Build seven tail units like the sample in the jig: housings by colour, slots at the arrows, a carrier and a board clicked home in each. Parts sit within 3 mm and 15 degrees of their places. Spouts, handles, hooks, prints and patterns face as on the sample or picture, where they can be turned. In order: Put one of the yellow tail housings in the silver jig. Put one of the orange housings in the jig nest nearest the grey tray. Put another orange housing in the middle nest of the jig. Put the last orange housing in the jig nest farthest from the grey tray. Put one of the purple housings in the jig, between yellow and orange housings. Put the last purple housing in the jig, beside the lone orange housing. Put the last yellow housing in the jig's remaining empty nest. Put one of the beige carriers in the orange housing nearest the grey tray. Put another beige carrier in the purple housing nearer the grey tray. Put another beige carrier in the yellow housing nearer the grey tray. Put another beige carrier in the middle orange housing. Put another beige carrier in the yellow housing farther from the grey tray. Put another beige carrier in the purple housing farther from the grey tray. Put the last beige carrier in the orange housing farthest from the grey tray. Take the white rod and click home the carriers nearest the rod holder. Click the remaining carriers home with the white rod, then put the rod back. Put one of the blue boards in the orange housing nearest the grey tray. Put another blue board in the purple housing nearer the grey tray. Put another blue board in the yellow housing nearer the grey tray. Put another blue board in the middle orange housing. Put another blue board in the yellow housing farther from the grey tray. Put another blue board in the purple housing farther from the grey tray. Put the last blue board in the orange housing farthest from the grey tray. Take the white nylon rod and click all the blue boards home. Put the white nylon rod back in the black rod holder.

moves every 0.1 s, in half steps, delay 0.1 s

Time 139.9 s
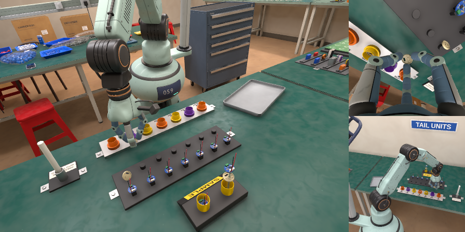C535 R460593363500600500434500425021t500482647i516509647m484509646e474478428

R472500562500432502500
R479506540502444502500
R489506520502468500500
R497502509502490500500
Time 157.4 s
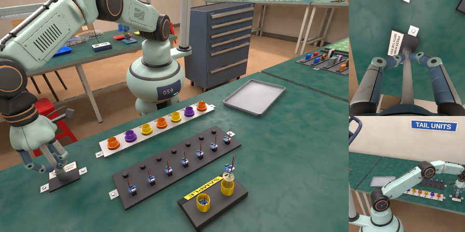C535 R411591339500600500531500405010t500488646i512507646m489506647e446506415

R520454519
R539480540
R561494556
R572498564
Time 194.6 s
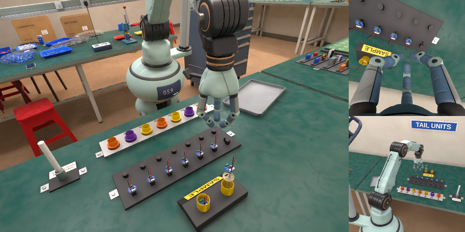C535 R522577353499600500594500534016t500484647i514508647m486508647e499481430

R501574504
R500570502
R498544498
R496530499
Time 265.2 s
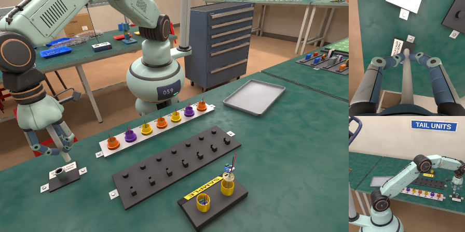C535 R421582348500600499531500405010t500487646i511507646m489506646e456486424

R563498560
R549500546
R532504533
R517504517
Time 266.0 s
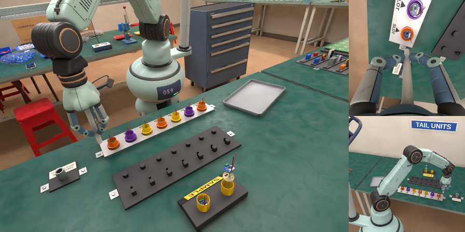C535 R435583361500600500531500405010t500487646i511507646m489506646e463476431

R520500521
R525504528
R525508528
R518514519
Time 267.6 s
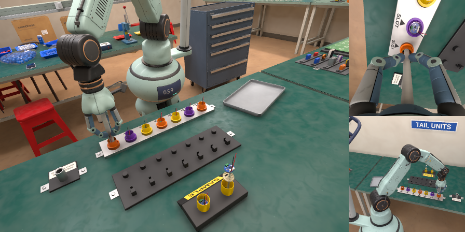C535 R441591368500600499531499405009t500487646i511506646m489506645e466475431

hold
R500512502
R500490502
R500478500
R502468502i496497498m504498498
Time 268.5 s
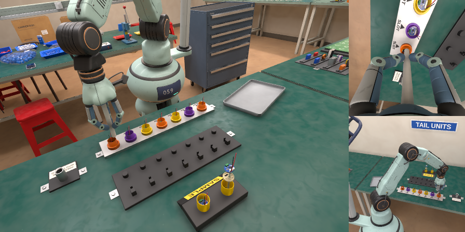C535 R444584370500600500531500405010t500487646i512507646m489506646e468471435

R552506529
R532512519
R514518508
R504522501
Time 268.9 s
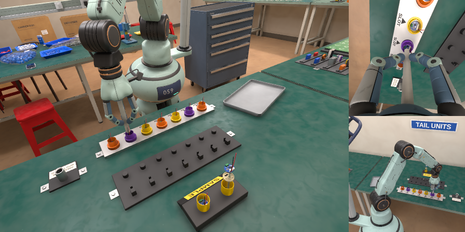C535 R454586375500600500531500405010t500487646i512507646m489506646e473467439

R500522500
R500518500
R500518500
R500520500
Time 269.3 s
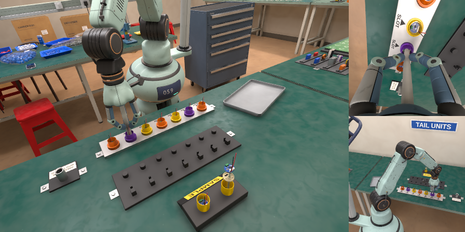C535 R454590375500600500531500405010t500487646i512507646m489506646e472469437

R500528500i494497498
R500536500
R500536500
hold
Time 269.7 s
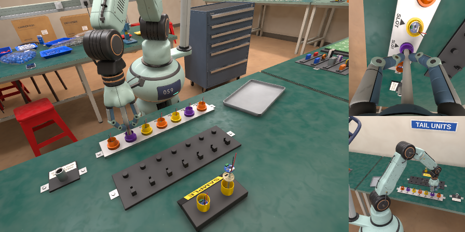C535 R454591375500600499531499405009t500487646i511506646m489506645e472470436

hold
R500512502
R500490502
R498478500
R500470500
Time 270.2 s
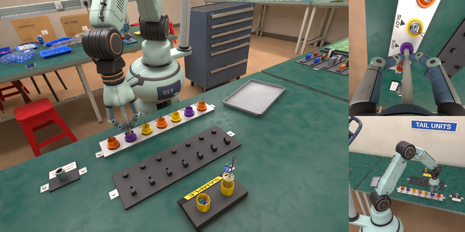C535 R454589375500600500531500405010t500487646i511507647m489506646e472469437

R509472506
R522480512m505497498
R545490525
R559498534
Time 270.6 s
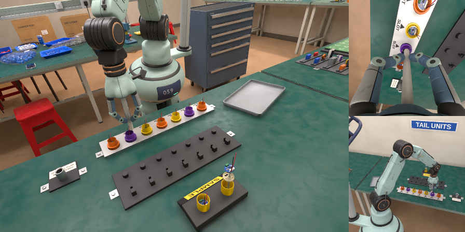C535 R457584377500600500531500405010t500487646i511507647m489506646e474466441

R550506532
R532512519
R516520507
R504524501
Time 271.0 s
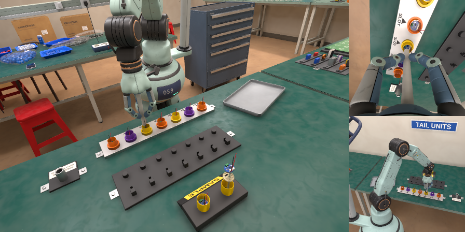C535 R467587383500600500531500405010t500487646i511507647m489506646e479464444

R500520500
R500516500
R500518500
R500520500
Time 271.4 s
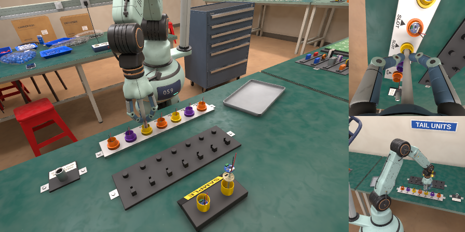C535 R467590383500600500531500405009t500487646i511506647m489506646e478465442

R500528500
R498536500
R498534500
hold
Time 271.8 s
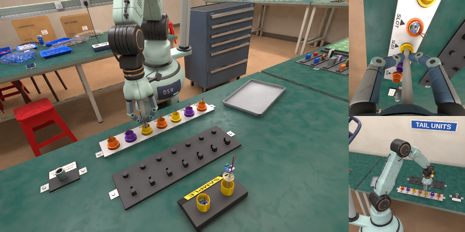C535 R467591383500600499531499405009t500487646i511506646m489506646e478466442

R500534500
hold
R500530502
R500512500
R500490500
R498476500
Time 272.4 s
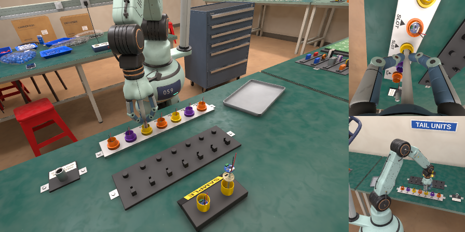C535 R467590383500600500531500405010t500486646i511506647m489506646e478465442

R500468502
R509474506
R522482512
R545490525
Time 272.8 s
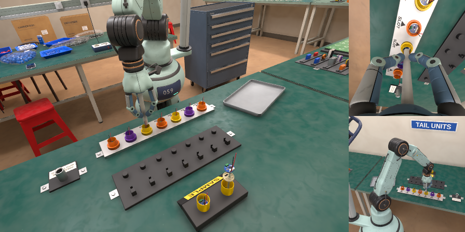C535 R468585384500600500531500405010t500487646i511507647m489506646e479463446

R561498534
R552506529
R532514519
R514520508
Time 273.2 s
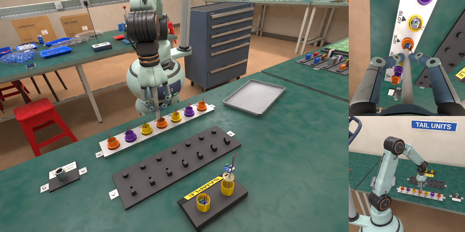C535 R479585390500600500531500405010t500487646i511507647m489506646e483460450

R505522503
R500520500
R498516500
R498518500
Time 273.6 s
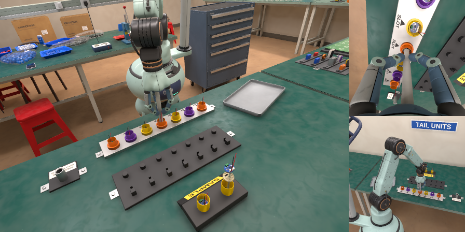C535 R480589390500600500531500405010t500487646i511507647m489506646e484462448

R500522500
R500528500
R500534500
R500534500
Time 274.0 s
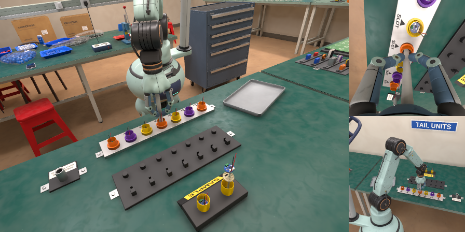C535 R480591390500600499531499405009t500486646i511506646m489506646e484462447

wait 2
R500512502502500500500
R500490502
R500476500
R502468500
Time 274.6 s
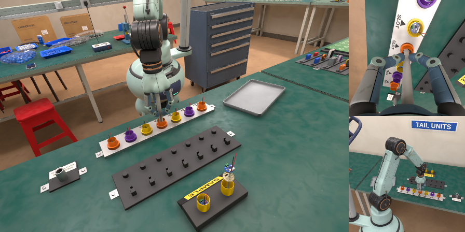C535 R480589390500600500531500405010t500487646i511507647m489506646e483461449

R511474506
R522480512
R543490525
R559498534
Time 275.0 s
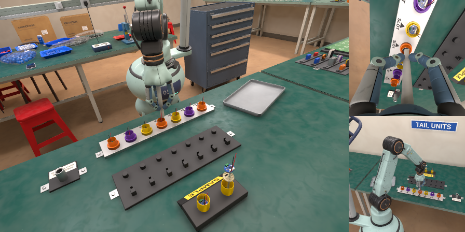C535 R482584392500600500531500405010t500487646i511507647m489506646e484459452

R552506529
R532514519
R514520508
R505522503
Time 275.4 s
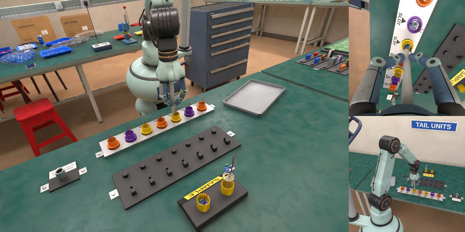C535 R493586398500600500531500405010t500487646i511507647m489506646e488458455

R500520500
R500516500
R500518500
R500522500
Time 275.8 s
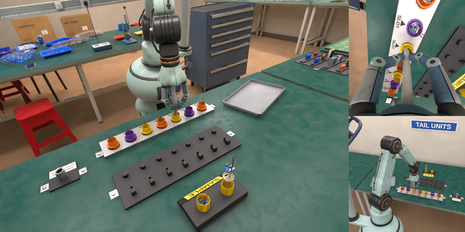C535 R493590398500600500531500405010t500487646i511507647m489506646e488460453

R498528500
R498534500
R500534500
hold
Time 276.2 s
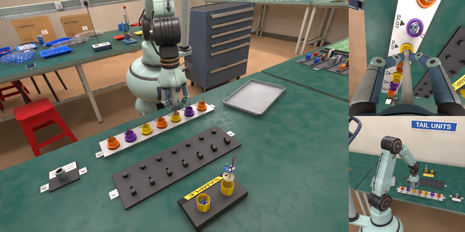C535 R493591398500600499531499405009t500487646i511506646m489506646e488460452

hold
R500510500
R500490500
R500478500
R500468502
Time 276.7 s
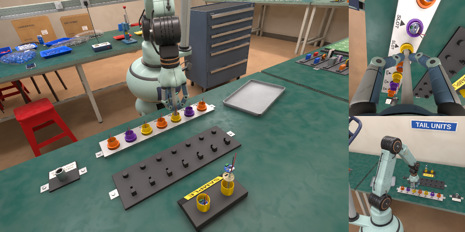C535 R493590398500600500531500405010t500486646i511506647m489506646e488460453

R509472506
R522482512
R543490525
R559498534
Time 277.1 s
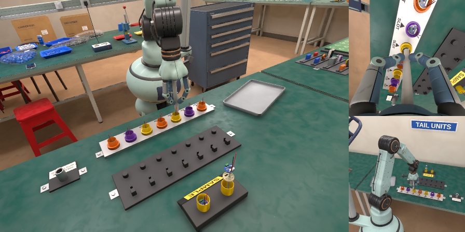C535 R495584399500600500531500405010t500486646i511507647m489506646e488457457

R550506530
R530514519
R514520508
R505522503
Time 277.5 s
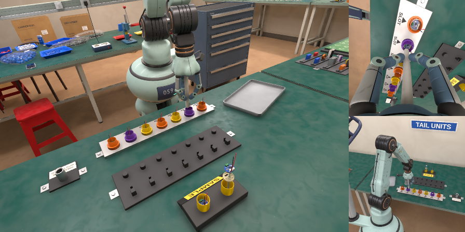C535 R505585405500600500531500405010t500486646i511507647m489506646e491457460

R500518500
R500516500
R500518500
R500522500
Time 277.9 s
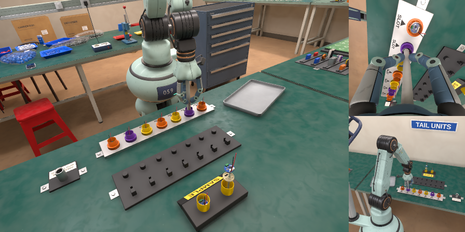C535 R506590405500600500531500405010t500487646i511507647m489506646e492459456

R500526500
R500532500
R500534500
hold
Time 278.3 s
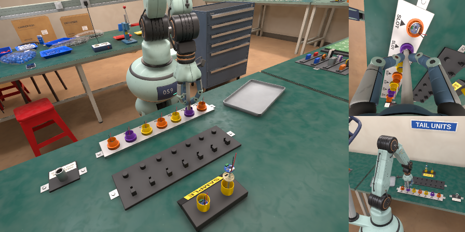C535 R506591405500600499531499405009t500486646i510506646m489505646e492459456

hold
R498510500
R498490500
R500476500
R502468502
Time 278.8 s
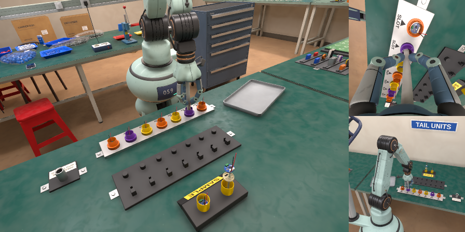C535 R506589405500600500531500405010t500486646i511506647m489506646e491458458

R509474506
R522482512
R545490525
R561498534
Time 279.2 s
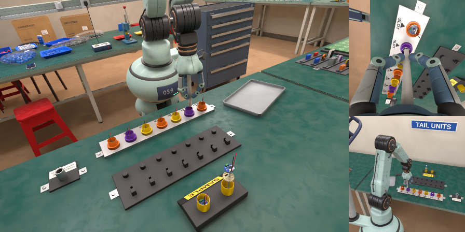C535 R508584407500600500531500405010t500486646i511507647m489506646e491456461

R552506529
R531514517
R514520508
R505522503
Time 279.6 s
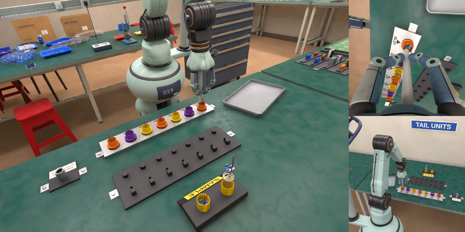C535 R518586413499600500531500405010t500486646i511507647m489506646e494456463

R500518500
R500516500
R500518500
R500522500
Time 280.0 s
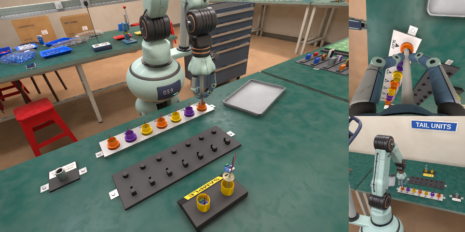C535 R519590413500600500531500405010t500486646i511507647m489506646e496458460

R498526500
R498532500
R500534500502500500500
hold
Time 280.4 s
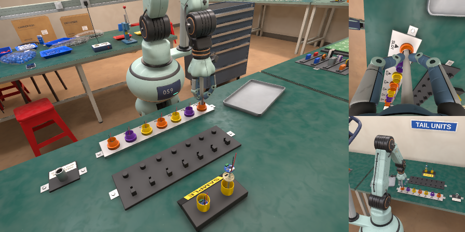C535 R519591413500600499531499405009t500487646i510506646m489506646e496458459

hold
R498516502
R498494502
R500460500
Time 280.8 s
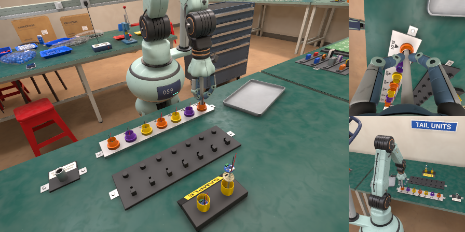C535 R519590413500600500531500405010t500487646i511507647m489506646e496458460

R498426498
R491418495
R480434487
R456460469
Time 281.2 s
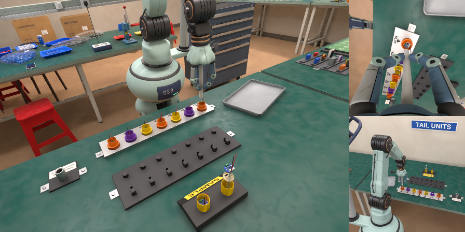C535 R518578412500600500531500405010t500487646i511507647m489506646e491454468

R432480451
R412490438
R398494429
R389498424
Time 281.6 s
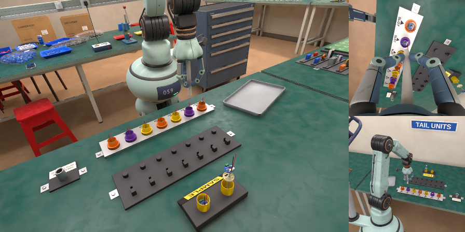C535 R505572403501600501531500405010t500487646i511507647m489506646e488453467

R389502424
R387504422498500502500
R389506424
R389508422
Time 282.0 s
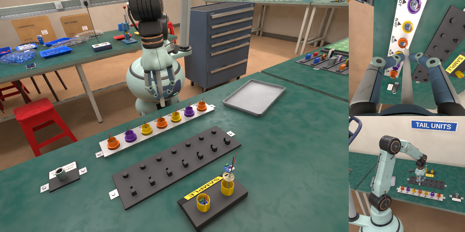C535 R481572387501600501531500405010t500487646i511507647m489506646e483457456

R389510424
R387512422
R389514422
R391516424
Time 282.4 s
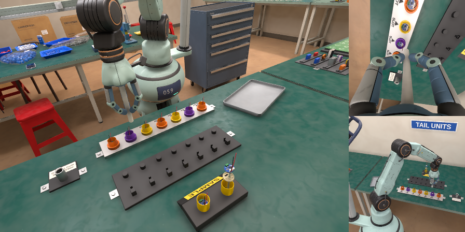C535 R456574370501600501531500405010t500487646i511507647m489506646e474466441

R391520424
R391522424
R391524424
R403524432
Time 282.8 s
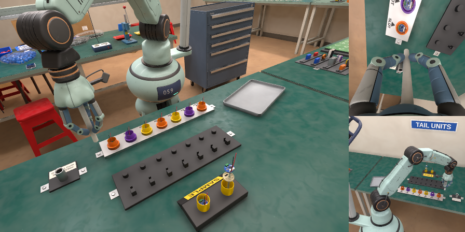C535 R432577354501600501531501405010t500487646i511507647m489506646e461480427

R417524442
R439522456
R460518470
R479510485
